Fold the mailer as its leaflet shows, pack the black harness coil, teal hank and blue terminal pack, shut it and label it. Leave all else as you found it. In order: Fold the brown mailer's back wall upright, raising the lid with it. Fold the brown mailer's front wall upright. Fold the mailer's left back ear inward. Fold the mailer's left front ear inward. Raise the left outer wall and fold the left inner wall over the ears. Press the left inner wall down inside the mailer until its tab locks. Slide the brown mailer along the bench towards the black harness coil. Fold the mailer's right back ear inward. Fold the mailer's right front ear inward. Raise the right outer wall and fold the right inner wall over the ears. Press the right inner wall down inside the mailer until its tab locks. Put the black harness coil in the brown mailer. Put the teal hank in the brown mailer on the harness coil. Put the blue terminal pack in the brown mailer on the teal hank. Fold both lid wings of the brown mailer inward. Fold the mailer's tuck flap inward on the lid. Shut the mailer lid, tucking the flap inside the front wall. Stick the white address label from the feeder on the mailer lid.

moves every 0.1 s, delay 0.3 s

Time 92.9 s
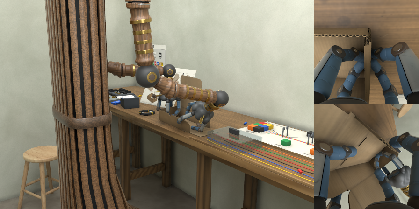C513 R547637724454559566470419550064t500458677i572504678m500542679r401495678e490560637 L519644769500600500402500520017t500522674i514498670m501485671r482504673e416559755

hold
R497505500500501503500 Lr502497499
hold
Rt500492503i504500500r502500500
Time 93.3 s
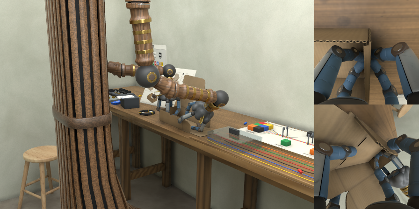C513 R547637724454558567470419550066t500457677i568503678m500542679r402496679e490560637 L518644769500600500402500520016t500521673i514498670m501485671r482504673e416559755

Rt500488504i506501499r502500499
Rt500484505i513500500 Lr503497499
Rt500477505i514499499r503498499
Rt500474505i508499500r503498500
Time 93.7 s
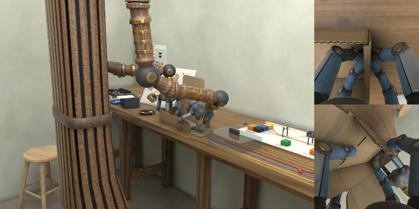C513 R547637724454558567470419550065t500457677i571503678m500542679r403497680e490560637 L518644769500600500402500520016t500521673i514498670m501485671r482504672e416559755

Ri498500500r504498501 Lt500498499i498501499
Rt500474505i493500501r504498503
Rt500474505i493500501r505499503
R496506499
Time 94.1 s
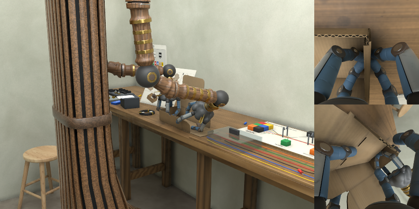C513 R547637724454558567470419550066t500457677i584503677m500542679r403495678e490560637 L518644769500600500402500520016t500522673i514498670m501485671r483504673e416559755

hold
hold
hold
Rt500490503i498497501r500503499
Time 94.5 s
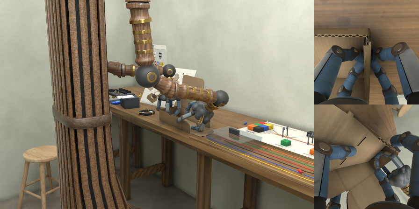C513 R547637724454558567471419550066t500456677i577503678m500542679r404495680e490560637 L518644769500600500402500520017t500522674i514498670m501485671r483504673e416559755

Rt500486504r498504498 Lr502497498
Rt500482504i499498500r496504497
Rt500476505r498503498
Rt500474505r500499500
Rr503497502
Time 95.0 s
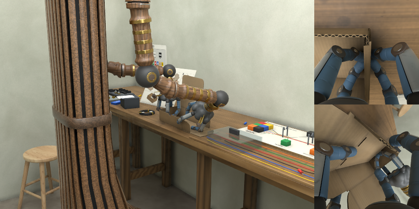C513 R547637724454559567470419551064t500458677i575500679m500542679r402498679e490560637 L519644769500600500402500520017t500522674i513498670m501486671r482504672e416559755

Rt500474505r504496502
Rt500474505r506496503
Rr507496503
Rt500474505r508496503
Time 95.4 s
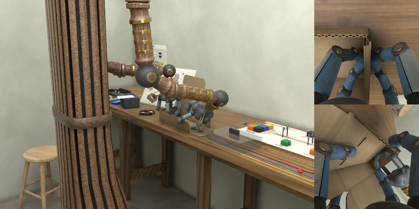C513 R547637724454558567470419550066t500456677i575500679m500542679r401497679e490560637 L518644769500600500402500520017t500522674i513498670m501486671r482504672e416559755

Rr508498502 Lt500497499i498500499r503497499
Rr507500501
Rr502502499
Lt500497498
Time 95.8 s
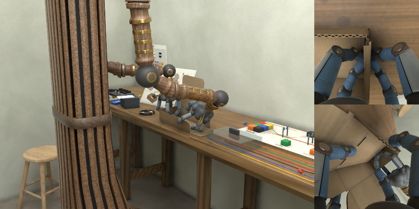C513 R547637724454558567470419550066t500456677i575500679m500542679r405494681e490560637 L518644769500600500402500520017t500522674i513498670m501485671r482504672e416559755

hold
Rt500492503r499501500
Rt500488504r498502500 L500500498
Rt500484505r498502500 L500501498i498501499
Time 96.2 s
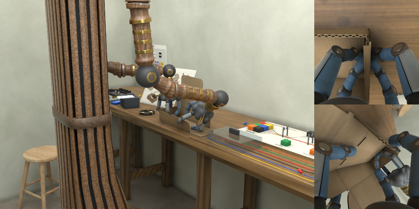C513 R547637724454558567470419550066t500456677i575500679m500542679r405495680e490560637 L518644769500600500402500520016t500521674i513498670m501485671r482504672e416559755

R496504500t500477505r499501500 L500503498
R497502501t500474505r501499500 L500503498
R498501501
R499500501t500474505 L501500498
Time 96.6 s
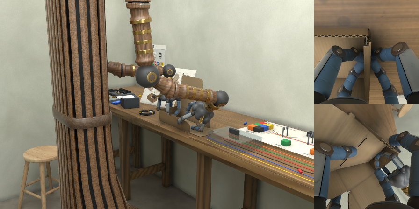C513 R547637724454559567470419551064t500458677i575500679m500542679r403497680e490560637 L518645769500600500402500520016t500521673i513498670m501485671r482504672e416559755

R500501501t500474504i499500500
Rt500475504r501500500
R501504501i497501501
R501505500i496502501
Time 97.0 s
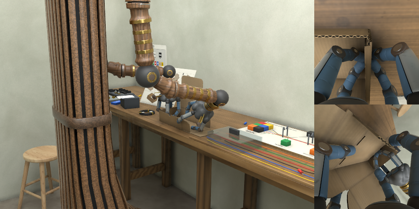C513 R547636724453558567471419551071t500452678i576499679m500542679r403496680e490560637 L518646769500600500402500520016t500521673i513498670m501485671r482504672e416559754

R501507500t500478503i495503500
R501509500i495504500 Lr502498499
R501510501t500478504i494503499
hold
